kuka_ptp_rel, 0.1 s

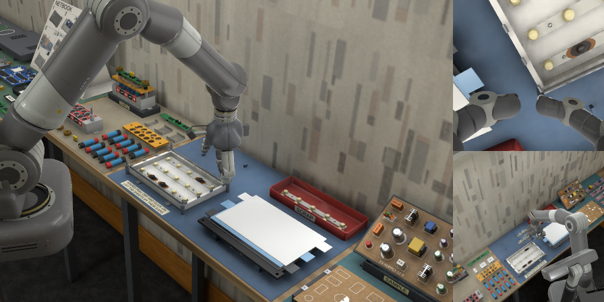R joints 3 32 27 105 -34 55 -68, 565 169 72, 0 0 -100, 5 100 0, 15, tips 0 -21 158, 30 125 157, 0 18 160, -30 125 157. Torso joints 695. Base. Camera 222 -1080 899, 23 83 -50, 97 -25 3

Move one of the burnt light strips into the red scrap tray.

PTP_REL {A1 -1.64, A2 0.02, A3 1.05, A4 0.37, A5 -0.71, A6 0.19, A7 -0.82}
GRIP(15.7)
